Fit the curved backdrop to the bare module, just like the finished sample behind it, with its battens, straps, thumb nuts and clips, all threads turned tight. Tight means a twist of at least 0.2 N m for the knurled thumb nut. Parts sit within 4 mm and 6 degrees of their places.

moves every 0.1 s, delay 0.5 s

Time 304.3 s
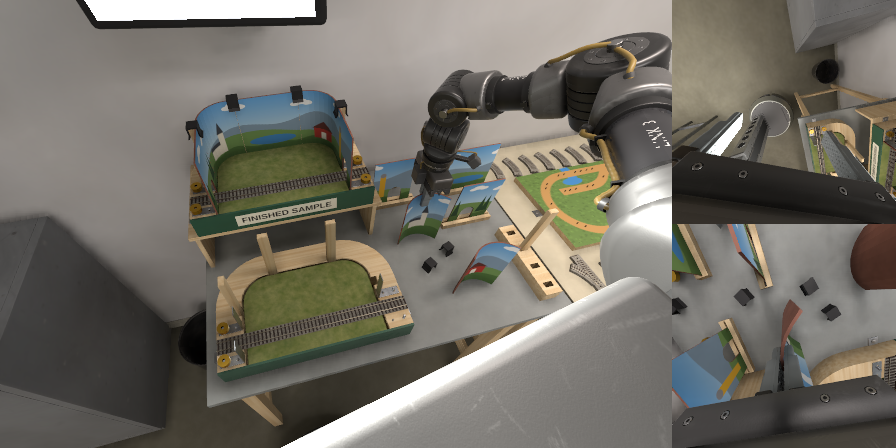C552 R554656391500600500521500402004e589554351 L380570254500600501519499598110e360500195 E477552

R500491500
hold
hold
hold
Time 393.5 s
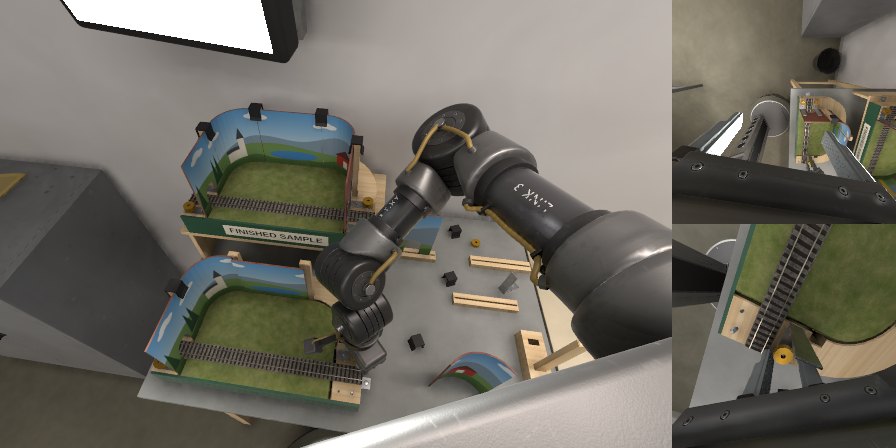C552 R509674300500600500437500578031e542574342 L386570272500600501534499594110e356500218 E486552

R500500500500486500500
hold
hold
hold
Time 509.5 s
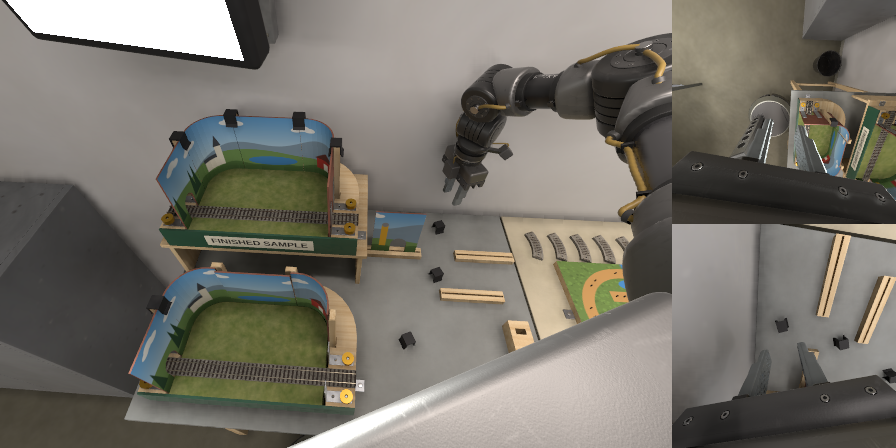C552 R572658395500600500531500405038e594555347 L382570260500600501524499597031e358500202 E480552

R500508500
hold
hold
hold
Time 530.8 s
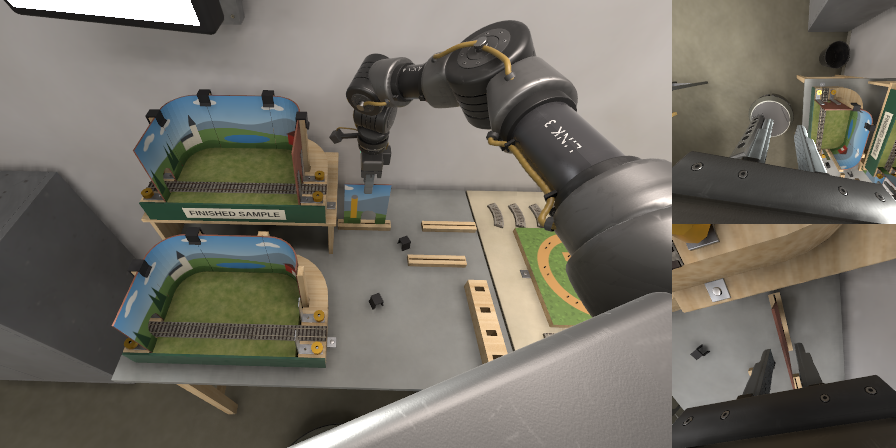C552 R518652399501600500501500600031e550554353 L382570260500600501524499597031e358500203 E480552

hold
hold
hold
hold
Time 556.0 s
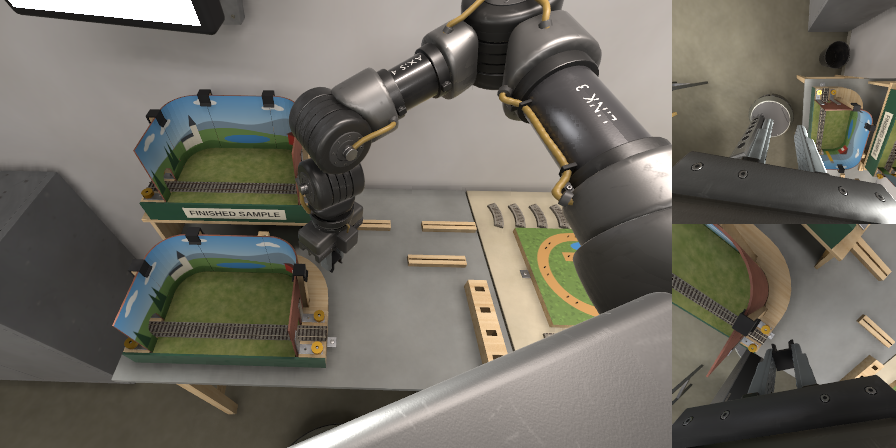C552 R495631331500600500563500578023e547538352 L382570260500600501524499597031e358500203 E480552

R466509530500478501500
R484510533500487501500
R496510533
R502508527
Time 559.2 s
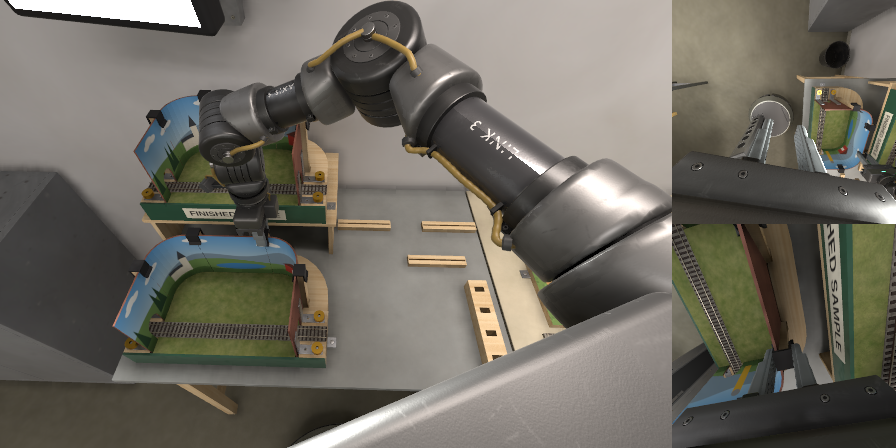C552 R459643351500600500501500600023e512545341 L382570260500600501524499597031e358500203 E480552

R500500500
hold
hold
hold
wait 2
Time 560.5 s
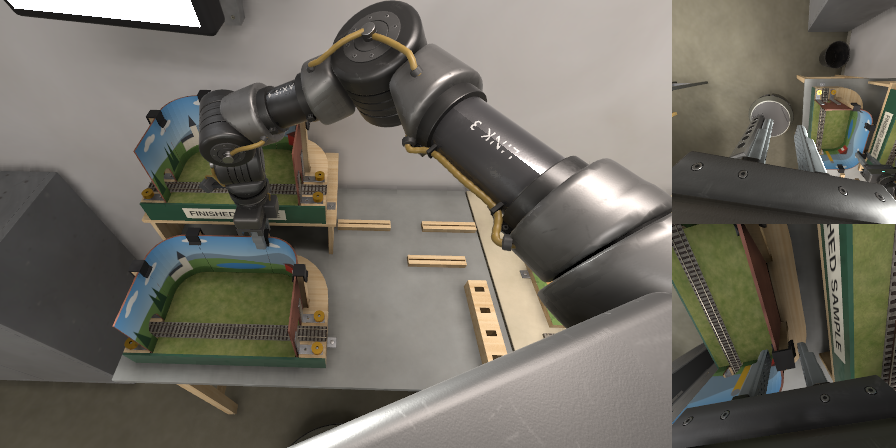C552 R459643351500600500501500600038e512545341 L382570260500600501524499597031e358500203 E480552

R545493483
R556492486
R562492491e556487513
R565492495e557487509
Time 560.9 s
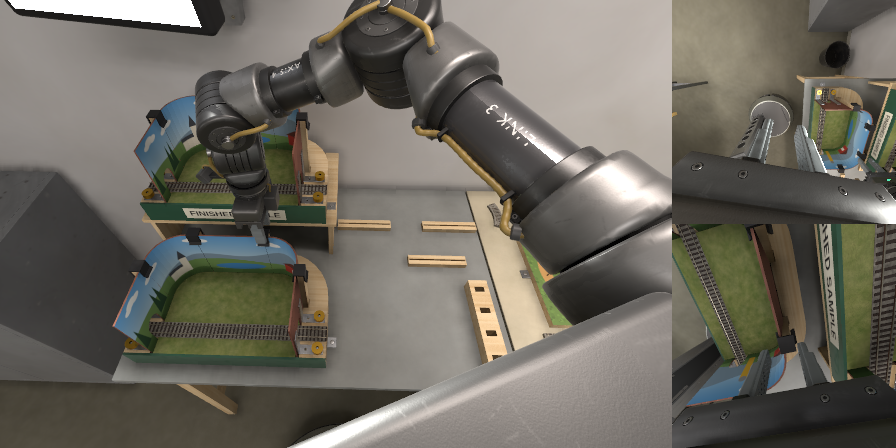C552 R461635349500600501501499600038e515539342 L382570260500600501524499597031e358500203 E480552

R566492499
R565492502
R565492504
R565492506
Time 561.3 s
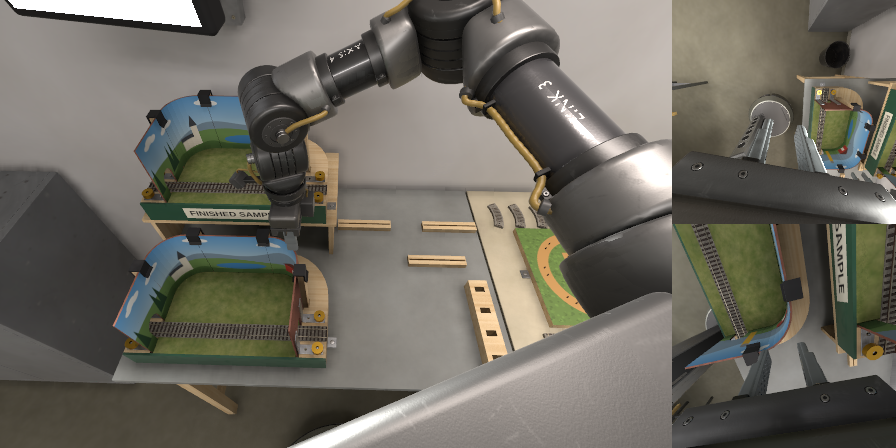C552 R480631343500600501501499600038e532534348 L382570260500600501524499597031e358500203 E480552

R564492507e565493488
R564492508e563494483
R559492508
R552493508
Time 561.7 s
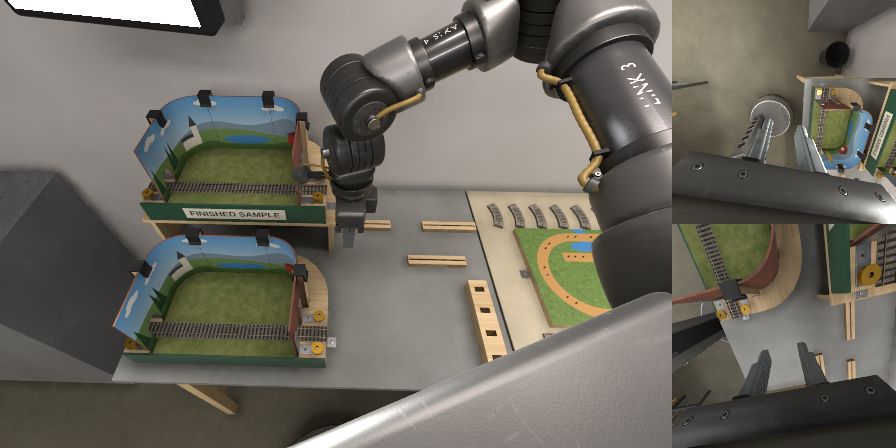C552 R508628344500600501501499600038e557530351 L382570260500600501524499597031e358500203 E480552

R542494508
R535495507
R525497505
R516498503
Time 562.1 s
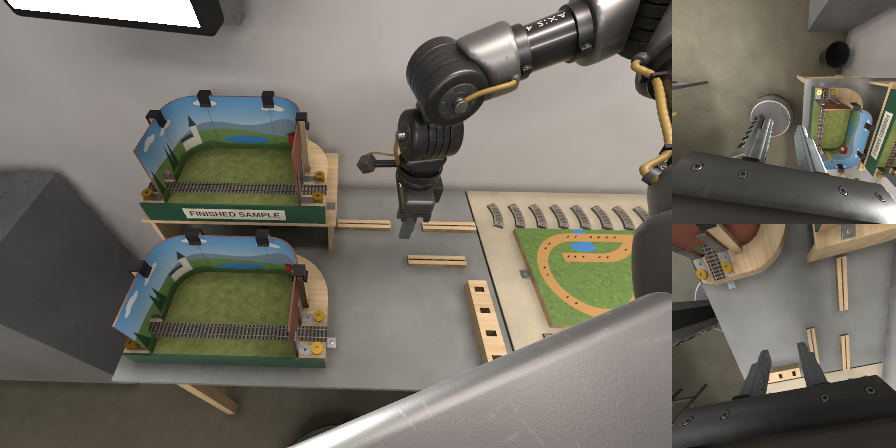C552 R534625347500600501501499600038e585527347 L382570260500600501524499597031e358500203 E480552

R508499501
hold
R500500500
hold
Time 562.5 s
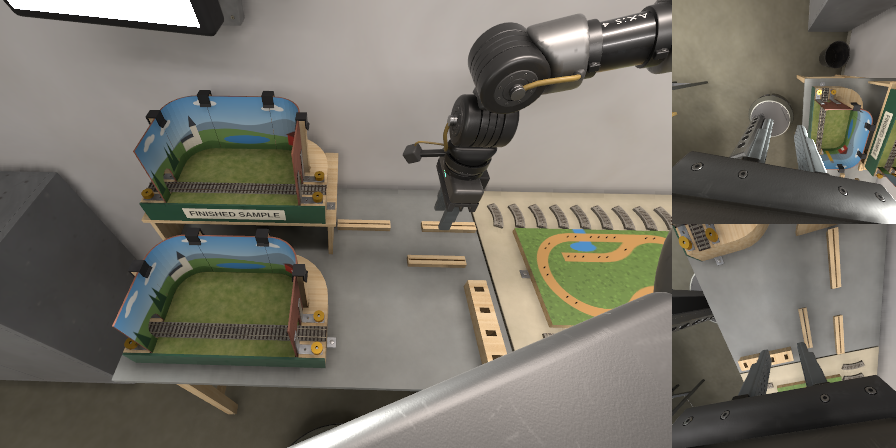C552 R551622350500600500501500600038e604528339 L382570260500600501524499597031e358500203 E480552

hold
hold
hold
hold
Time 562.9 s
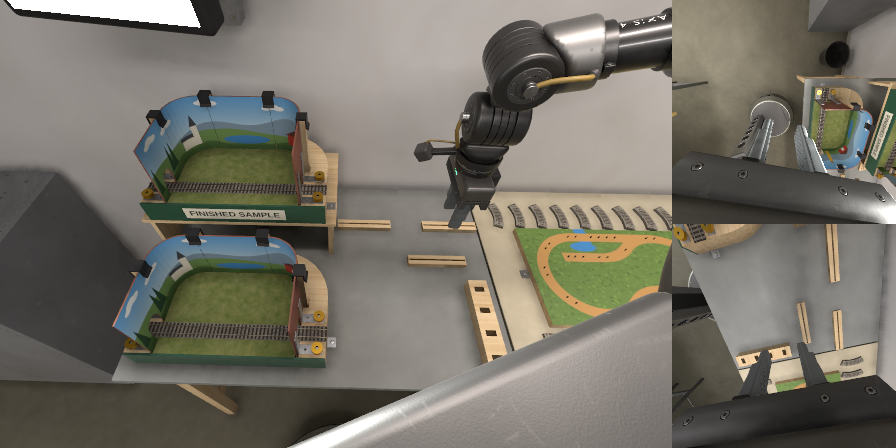C552 R554622351500600500501500600038e609529337 L382570260500600501524499597031e358500203 E480552

hold
hold
hold
hold
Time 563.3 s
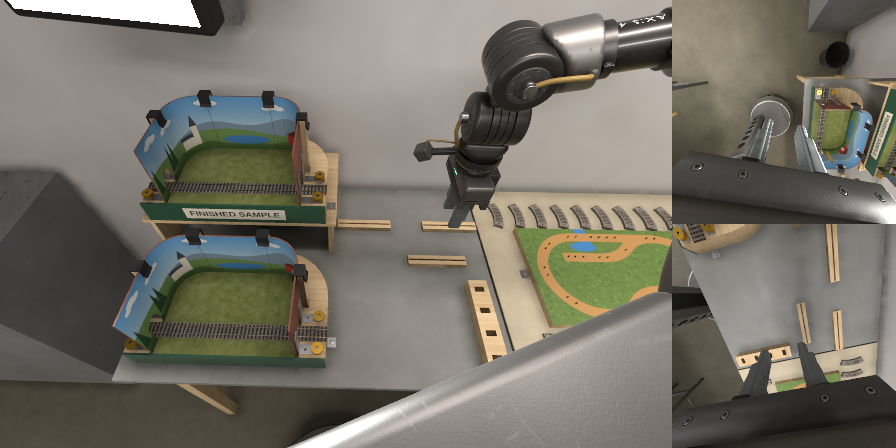C552 R554622351500600500501500600038e608529337 L382570260500600501524499597031e358500203 E480552

hold
hold
hold
hold
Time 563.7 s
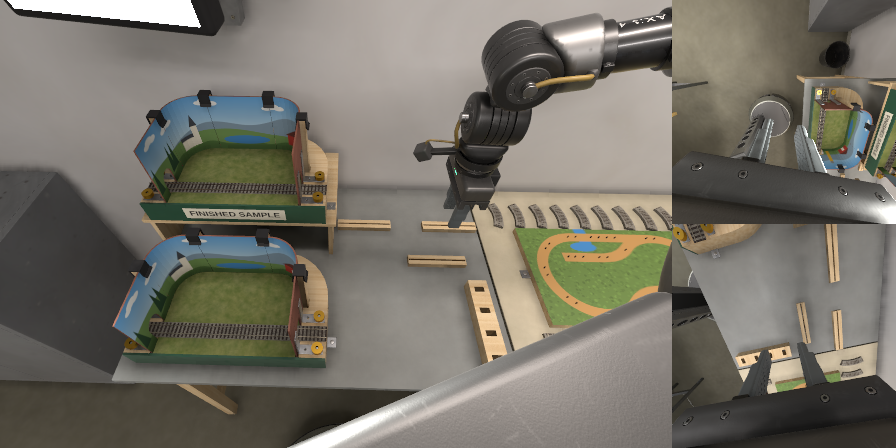C552 R554622351500600500501500600038e608529337 L382570260500600501524499597031e358500203 E480552

done
